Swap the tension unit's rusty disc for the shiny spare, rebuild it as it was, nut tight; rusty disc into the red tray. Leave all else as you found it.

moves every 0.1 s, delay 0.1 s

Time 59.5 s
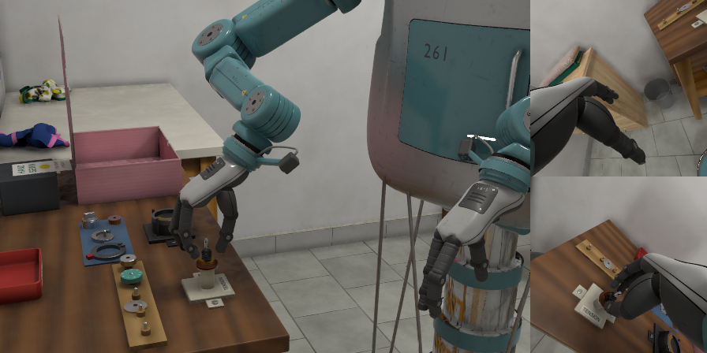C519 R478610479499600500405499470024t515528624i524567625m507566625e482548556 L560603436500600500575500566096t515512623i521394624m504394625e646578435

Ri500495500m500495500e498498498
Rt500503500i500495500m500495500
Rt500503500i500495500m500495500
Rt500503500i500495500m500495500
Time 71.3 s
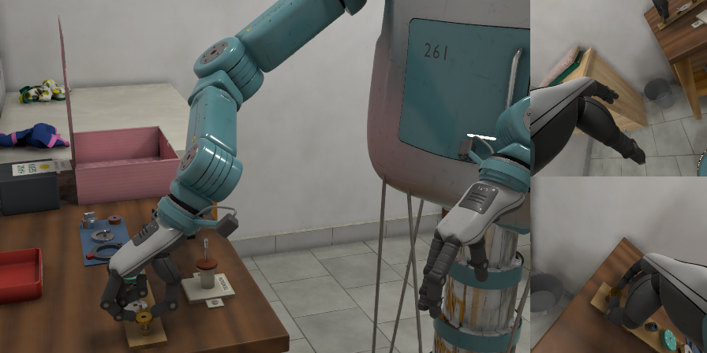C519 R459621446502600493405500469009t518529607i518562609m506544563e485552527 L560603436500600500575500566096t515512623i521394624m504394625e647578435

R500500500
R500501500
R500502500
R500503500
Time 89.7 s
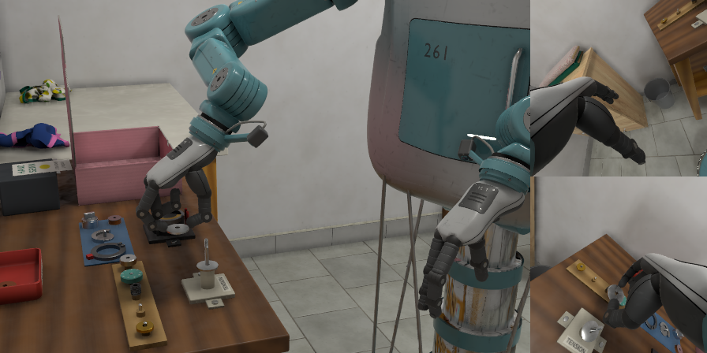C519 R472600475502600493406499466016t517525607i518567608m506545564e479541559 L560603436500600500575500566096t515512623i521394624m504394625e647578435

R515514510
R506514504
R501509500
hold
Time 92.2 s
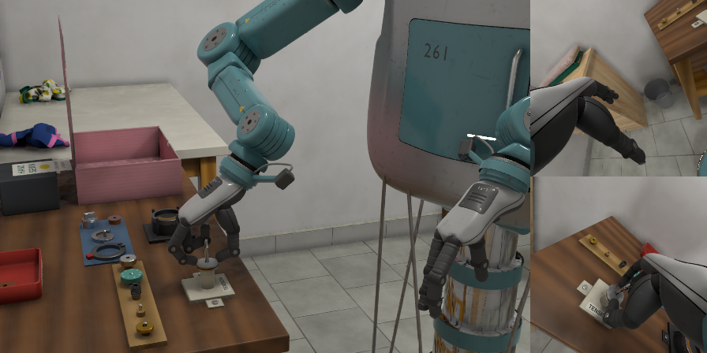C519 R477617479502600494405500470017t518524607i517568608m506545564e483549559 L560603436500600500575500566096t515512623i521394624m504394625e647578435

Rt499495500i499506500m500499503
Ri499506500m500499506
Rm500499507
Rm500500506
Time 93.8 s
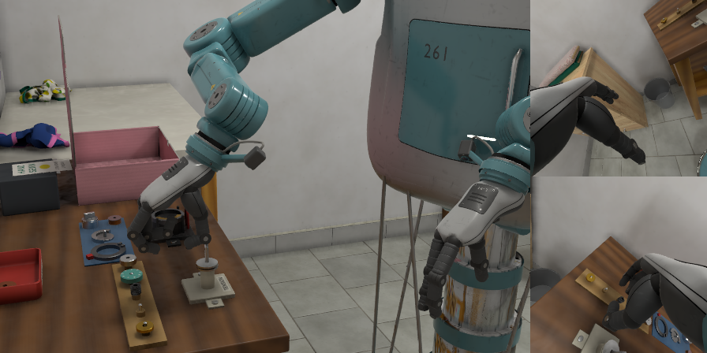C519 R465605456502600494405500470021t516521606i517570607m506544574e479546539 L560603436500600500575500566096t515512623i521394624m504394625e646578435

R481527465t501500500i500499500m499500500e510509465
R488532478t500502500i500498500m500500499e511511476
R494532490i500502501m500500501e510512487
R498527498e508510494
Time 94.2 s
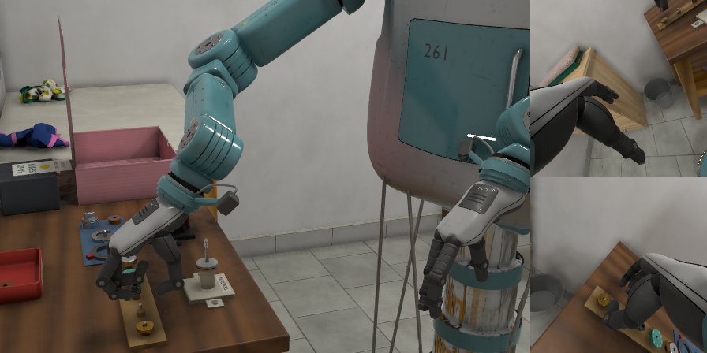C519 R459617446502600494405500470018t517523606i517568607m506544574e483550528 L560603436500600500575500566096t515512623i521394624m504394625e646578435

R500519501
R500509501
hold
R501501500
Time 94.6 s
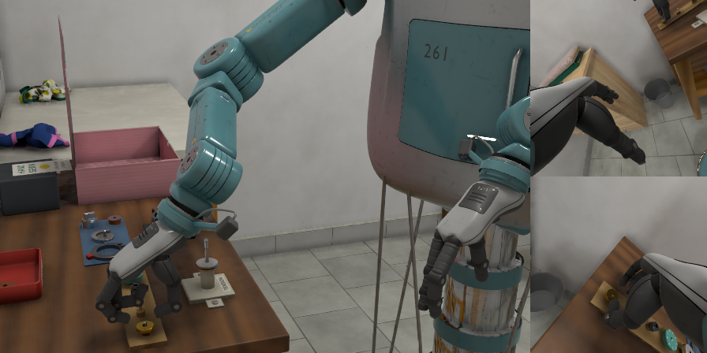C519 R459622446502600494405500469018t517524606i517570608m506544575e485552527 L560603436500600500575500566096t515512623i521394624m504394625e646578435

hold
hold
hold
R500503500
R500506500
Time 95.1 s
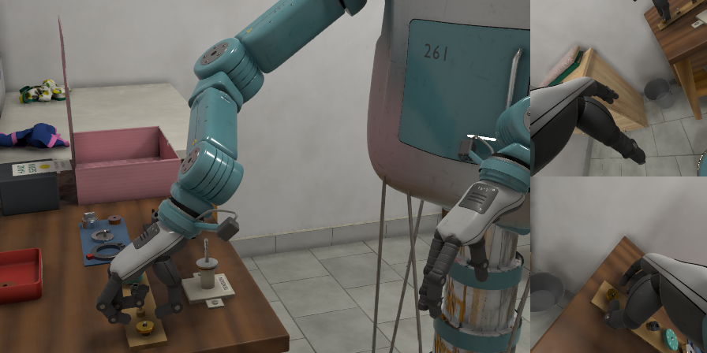C519 R459622446502600494405500469018t517524606i517570608m506544575e485552527 L560603436500600500575500566096t515512623i521394624m504394625e646578435

R501506499
R500505499499500500500t501502500i500497500
R500503500t501505500i500495500
hold
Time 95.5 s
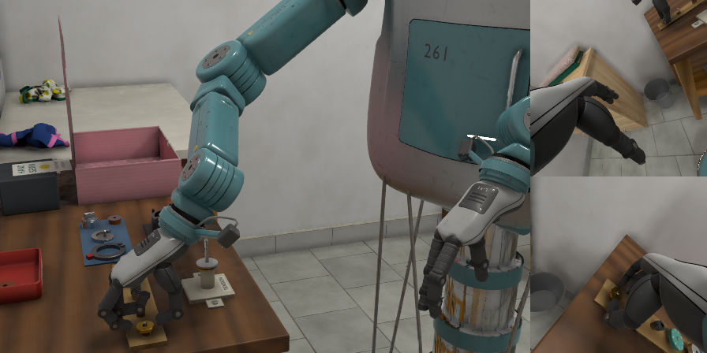C519 R459624446502600493405500469015t517526606i517568608m506544575e486553527 L560603436500600500575500566096t515512623i521394624m504394625e646578435

R500501500i500495500
R500501500i501495500
Rt500501500i501495500
Rt499498500i500499499
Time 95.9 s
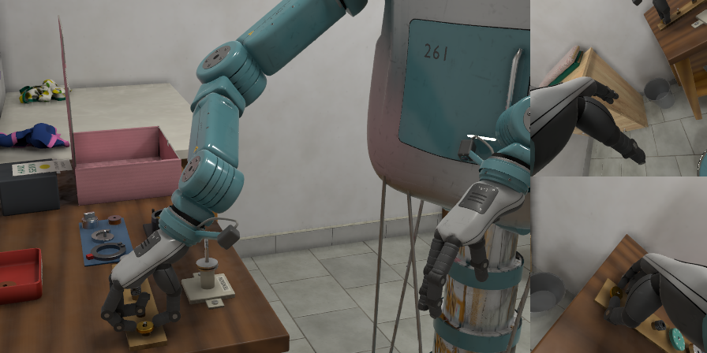C519 R459625446502600493405500469010t518528606i518563608m506544575e486553527 L560603436500600500575500566096t515512623i521394624m504394625e646578435

Rt500501499i500498498m500500498
Rt500502499i500498498m500500497
Rt501504499i501497499m500500497
Ri500496499m500500497
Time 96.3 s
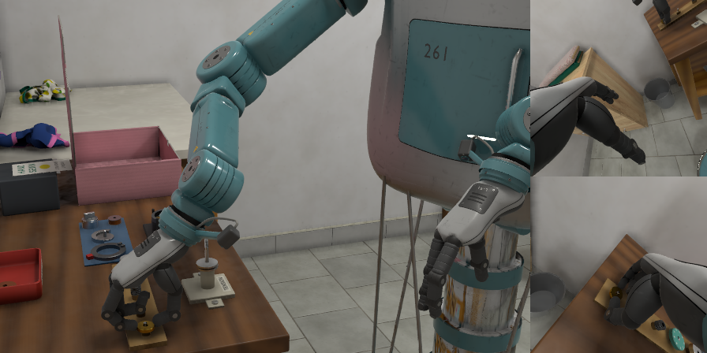C519 R459625446502600493405500469010t518529606i518563607m506544572e486553527 L560603436500600500575500566096t515512623i521394624m504394625e646578435

R499499500t500504499m500500497
R500494500t500504498i501494498m500500497
R500486500t500505498i501493498m500500497
R500478501
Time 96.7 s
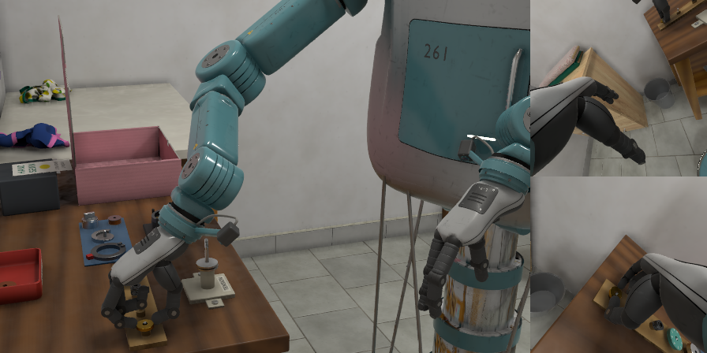C519 R459622446502600493405500469009t518529607i518563608m506544568e485552527 L560603436500600500575500566096t515512623i521394624m504394625e646578435

R502472503i501493497m500500497
R506466511e488486515
R511461521501500499500t500506497m500500497e486484524
R518464534e488486534
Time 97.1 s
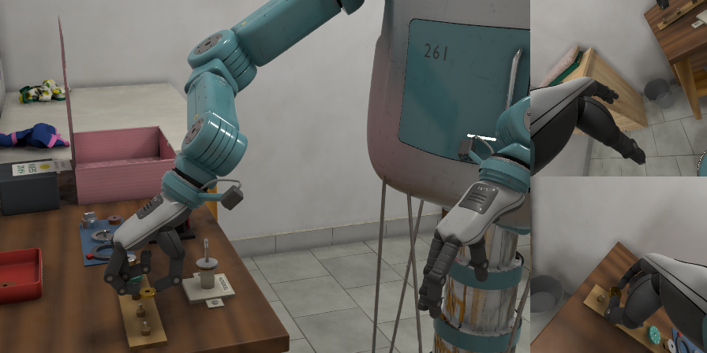C519 R462608450502600493405500470009t518529607i518563609m506544565e480547534 L560603436500600500575500566096t515512623i521394624m504394625e647578435

R524471544e491489542
R527482549m500501498e496491545
R527493550e500493543
R524503543e504496536
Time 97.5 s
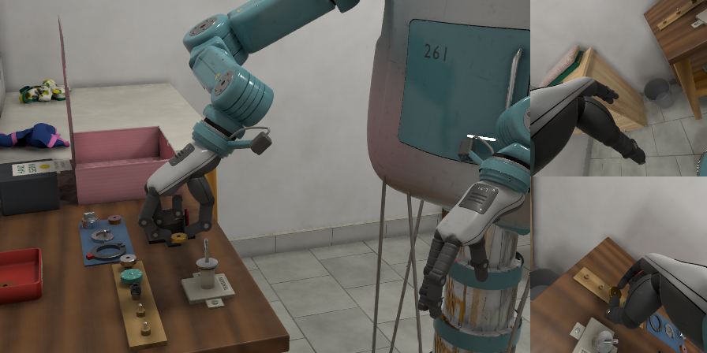C519 R472599470502600493405500469009t518529607i518563609m506545563e478543552 L560603436500600500575500566096t515512623i521394624m504394625e646578435

R518511533e505499527
R511515518
R505515507
R501510502
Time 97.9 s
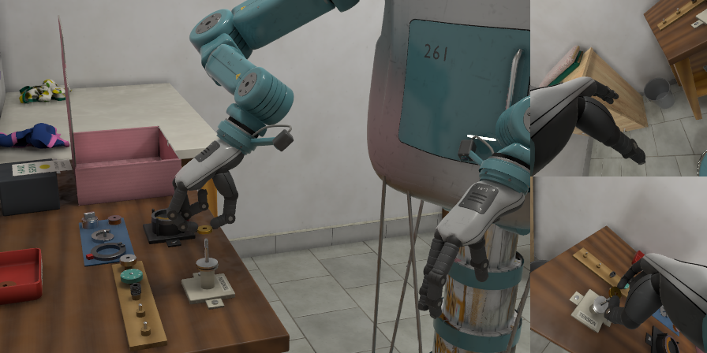C519 R477604479503600493405500470009t518530607i518563609m506545563e480544560 L560603436500600500575500566096t515512623i521394624m504394625e646578435

hold
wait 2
R500501500
R500503501500500501500
R501505501
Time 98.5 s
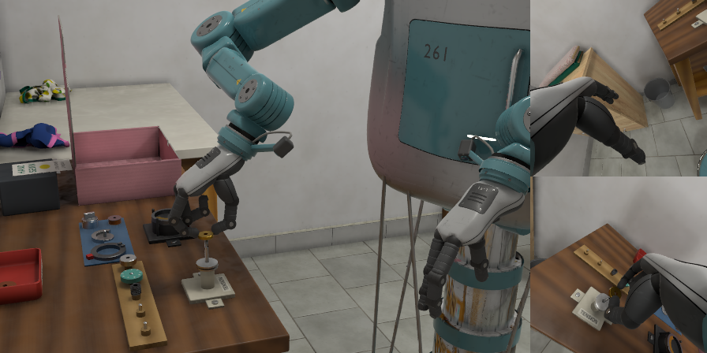C519 R477605479502600493405500470009t518530607i518563609m506545563e481544560 L560603436500600500575500566096t515512623i521394624m504394625e646578435

R501505500
R500503500
hold
hold
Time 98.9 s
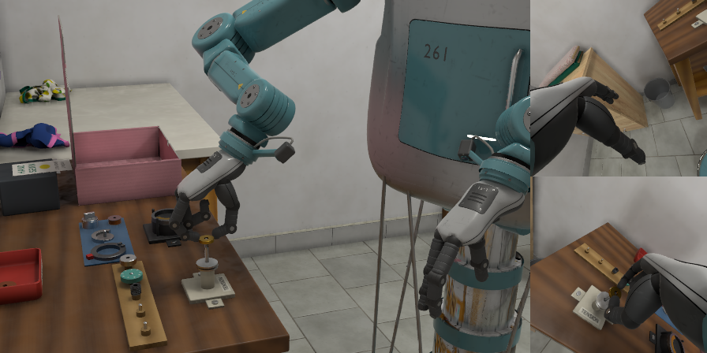C519 R477607479502600493405500470009t518530607i518563609m506545563e481545560 L560603436500600500575500566096t515512623i521394624m504394625e646578435

R500500500
R500501500
R500505500
R500510500
R500512500
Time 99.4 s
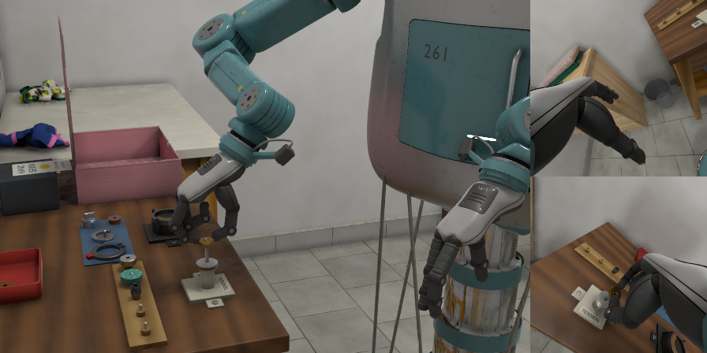C519 R477609479502600493405500470009t518530607i518563609m506545563e481546560 L560603436500600500575500566096t515512623i521394624m504394625e646578435

R500512500
R500512500
R500511500
R500508500
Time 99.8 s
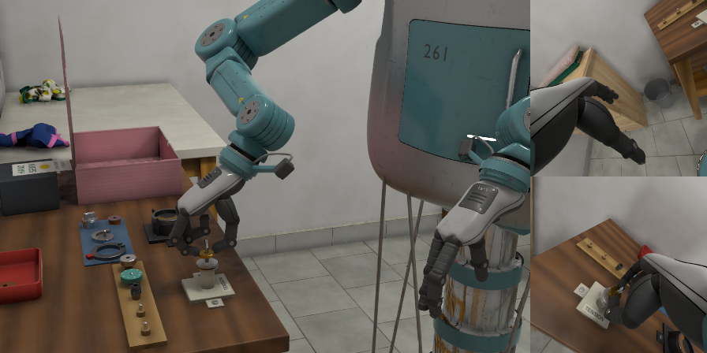C519 R477614479502600494405500470009t518530607i518563609m506545563e483548559 L560603436500600500575500566096t515512623i521394624m504394625e646578435

R500505500t499504498i501495498
Rt500501499i501498499
R500501500t500499500i500501500
Rt500498500
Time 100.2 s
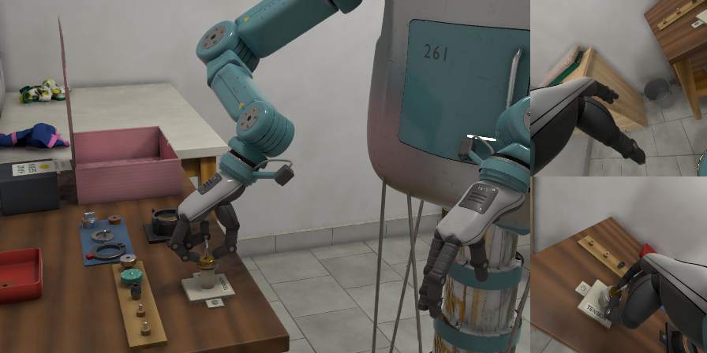C519 R477616479502600493405500470009t518529607i518563609m506545563e483548559 L560603436500600500575500566096t515512623i521394624m504394625e646578435

Rt500497500i499503500
Rt499496500i499505500m500500501
Rt499495500i499507499m500499505
Rt499497500m500499506
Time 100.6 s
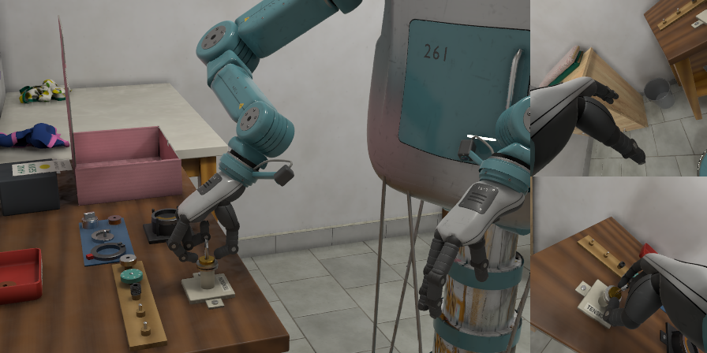C519 R477616479502600493405500470016t518525607i517568608m506544564e483548559 L560603436500600500575500566096t515512623i521394624m504394625e646578435

Rm500500506
R500499500i500501500m500500506
R500494500i500499500m500500506
R500487500i500499500
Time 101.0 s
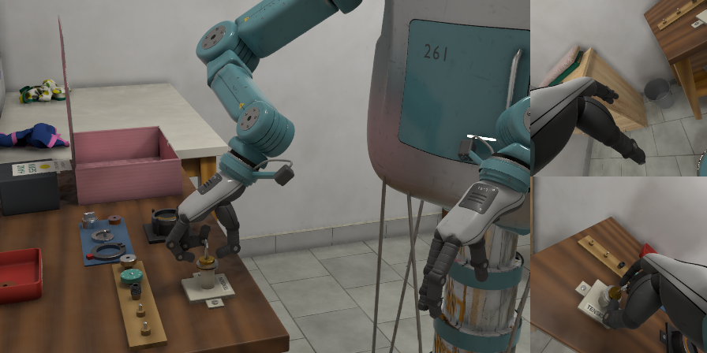C519 R477615479502600493405500470019t517524607i517571608m506544572e483548559 L560603436500600500575500566096t515512623i521394624m504394625e646578435

R500480500e494490501
R500475500
R500477500
R500483500
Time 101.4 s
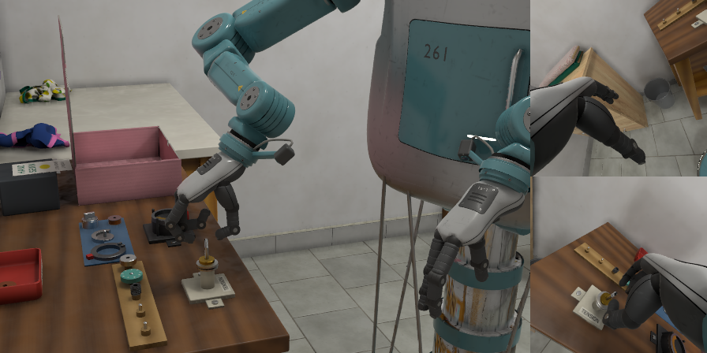C519 R477605479502600493405500470018t517524607i517570608m506544574e480544560 L560603436500600500575500566096t515512623i521394624m504394625e646578435

R500491500
hold
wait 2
Rt500500501i500501502m500500501
Rt501495508i500508510m499501511
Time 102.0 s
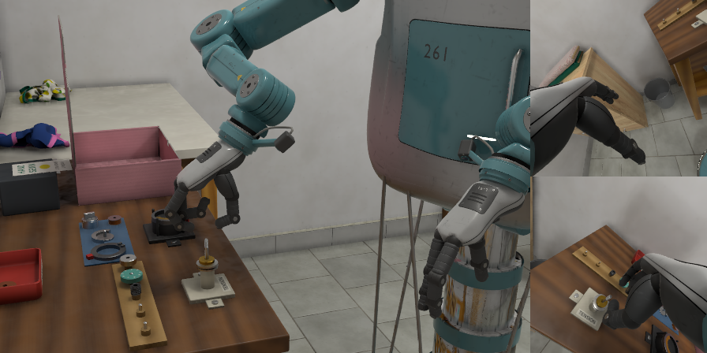C519 R477603479502600493405500470018t517523607i517570608m506544574e480544560 L560603436500600500575500566096t515512623i521394624m504394625e646578435

Rt502482516i502522517m498514535
Rt499471516i502530514m499537547
Rt500471508i505526505m501557538
Rt497481501i506513500m502545518
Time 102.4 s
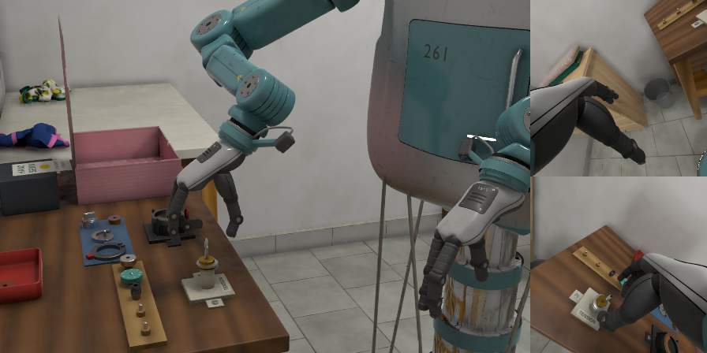C519 R477603479502600493405500470077t517497625i519601625m505576623e480544560 L560603436500600500575500566096t515512623i521394624m504394625e646578435

Rt498491498i505505499m502527502
Rm501513499
hold
Rt499505501i500498500m500497500
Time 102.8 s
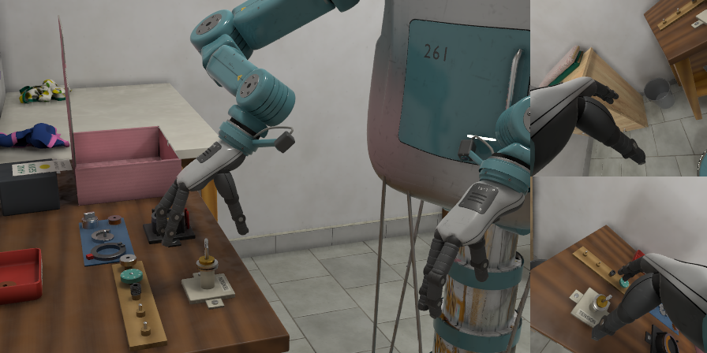C519 R477603479502600493405500470096t515488623i524606624m507605625e480544560 L560603436500600500575500566096t515512623i521394624m504394625e646578435

R499495500t500511501i500493501m500489500
R498490499t500516501i500488501m500488500
R489487495501500500500t500513500i500486500m500488500
R478488491502500500500t500512500i500488500m500488500
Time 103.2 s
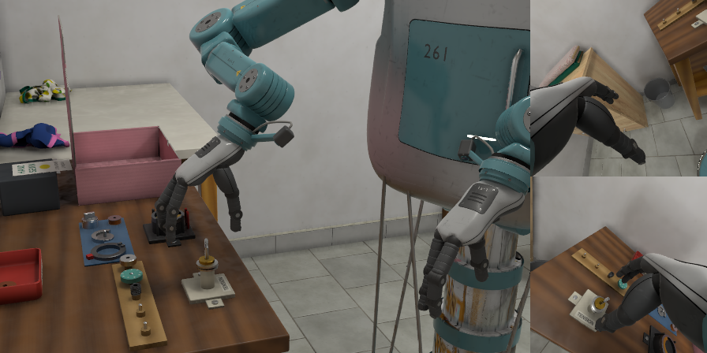C519 R476600479502600494405500470075t515503624i524594625m507593625e479542560 L560603436500600500575500566096t515512623i521394624m504394625e646578435

R467495486502500500500t500513500i500488500m500488500
R459505483502500500500t500514500i500487500m500488500e495495485
R459517483502500501500t500512500i500488500m500488500e497500482
R464528485502500501500t500510500i500488500m500488500
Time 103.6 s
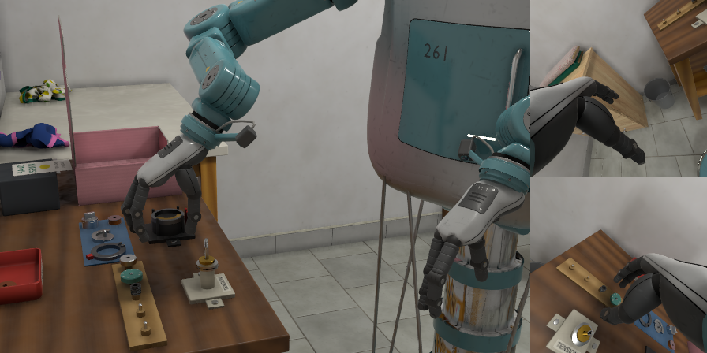C519 R460601472502600497405501470045t515518624i524578625m507578625e477540554 L560603436500600500575500566096t515512623i521394624m504394625e647578435

R475534489502500501500t500505500m500493500
R486533494i500498500m500499500
R495528498501500501500t500499500i500499500m500499500
R498520499t500503500i500496500m500496500
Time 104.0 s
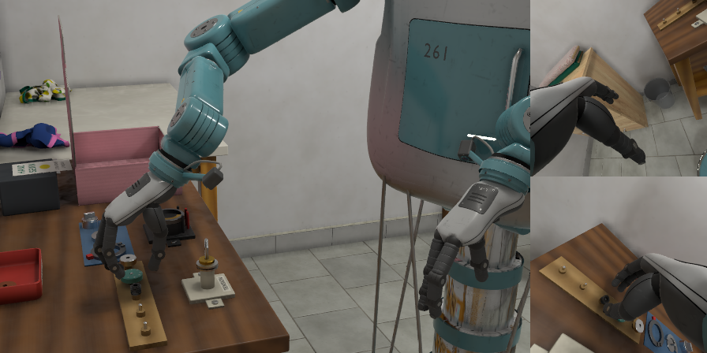C519 R452614469501600500405501470034t515523624i524572625m507572625e479546548 L560603436500600500575500566096t515512623i521394624m504394625e647578435

R500511500i500498500m500498500
Rt500501500m500499500
Rt500501500i500499500m500499500
Rt500505499i500497499m500497499
Rt500501500i501500500m500499500
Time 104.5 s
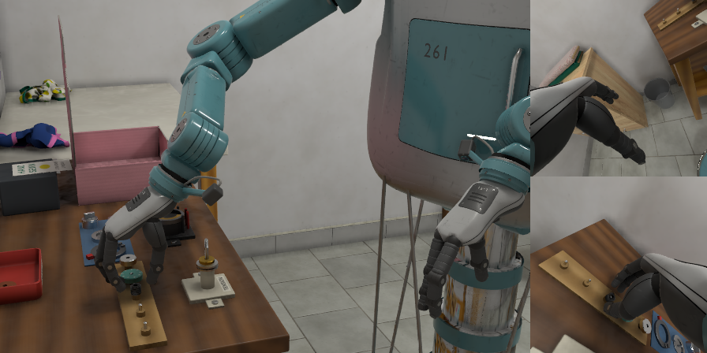C519 R452617469500600500405500470029t515525625i524569625m506569625e480547547 L560603436500600500575500566096t515512623i521394624m504394625e647578435

R500503500t500505499i500498500m500498500
R499506500500499501500t500499500i500501500m500500501
R500506499i500499500
R500505500t500499500i500499500m500498500
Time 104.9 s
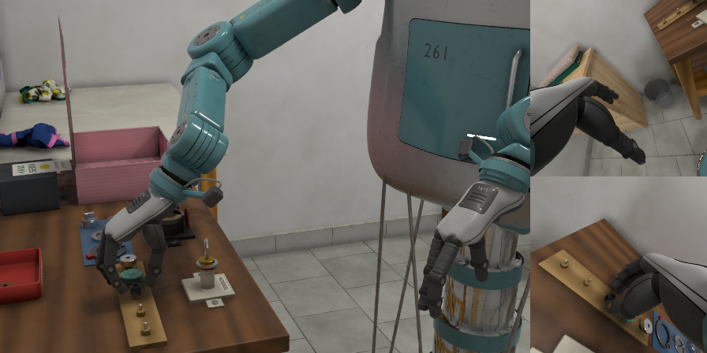C519 R452619469500600500405500469025t516528624i524568625m506567626e480548547 L560603436500600500575500566096t515512623i521394624m504394625e647578435

R500504500t500503500i500496500m500494499
Ri500496500
R500501500i500496500m500495500
Rt500503500i500496500m500496500
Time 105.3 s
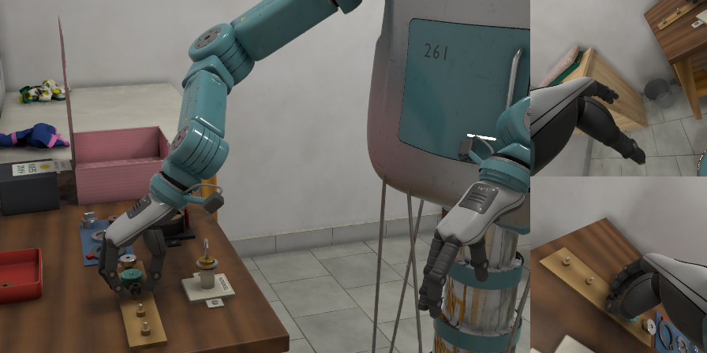C519 R452620469500600500405500469019t516529624i524564625m506562625e481548546 L560603436500600500575500566096t515512623i521394624m504394625e647578435

Rt499503500i500496500m500496500
Ri500496500m500495500
Rt500503500i500496500m500495500
Rt500499500i500496500m500501500
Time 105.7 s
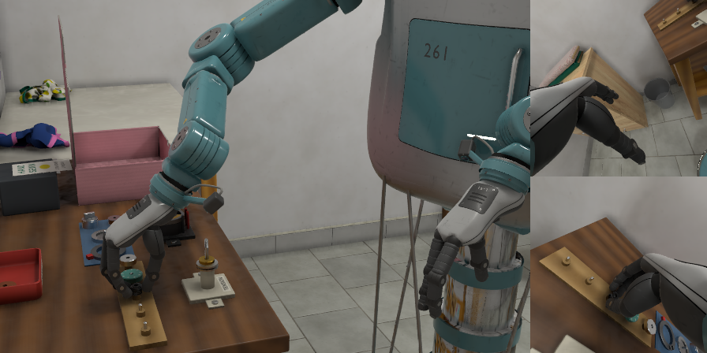C519 R452620469500600500405500469012t515532624i524560625m507558626e481548546 L560603436500600500575500566096t515512623i521394624m504394625e647578435

Ri500495500
Ri500495500
Ri500495500
R500495500t500501500i500497500m500499500
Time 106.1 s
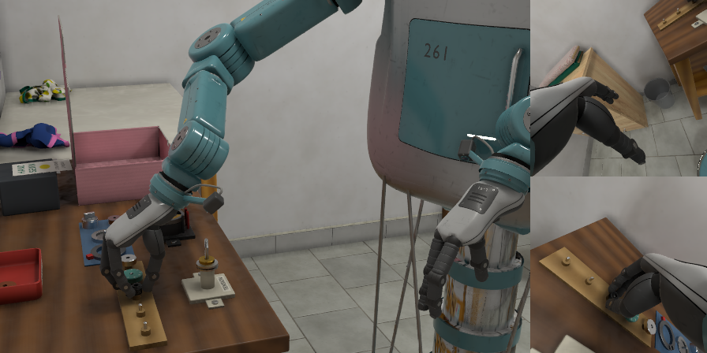C519 R452620469500600500405500469011t515531624i524555626m507559625e481548546 L560603436500600500575500566096t515512623i521394624m504394625e647578435

R500487500t500505499i499499499m500497499
R501479501t500506499i499499499e493489504
R503472501t501506499i499499499
R511464504t500506498i499498499m499496498
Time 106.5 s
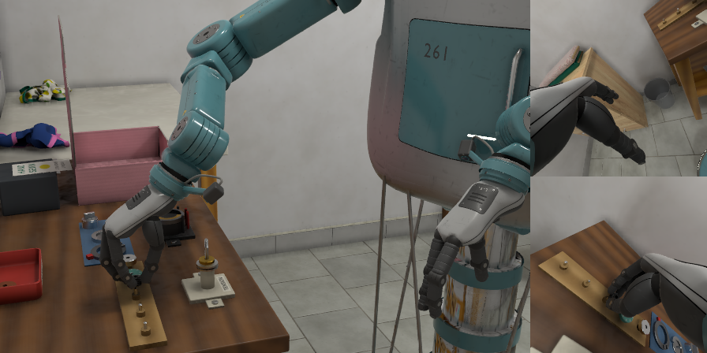C519 R453614469499600500405499469008t515533624i524553625m507558625e478544548 L560603436500600500575500566096t515512623i521394624m504394625e646578435

R521458507t500507498i499497499
R534463513t500507498m500495498
R545473517501501499500t500508498i499497499
R546489517t500509497m500494497e502500509
